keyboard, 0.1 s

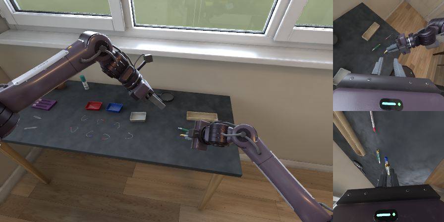R 97 608 434, -36 77 53, -20 49 -85, 9. L -25 429 454, 64 77 -2, 31 -28 -91, 30. Camera 676, 0 72 70, 100 0 0

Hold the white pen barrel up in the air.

R> f2 k2 e3 j1 x9
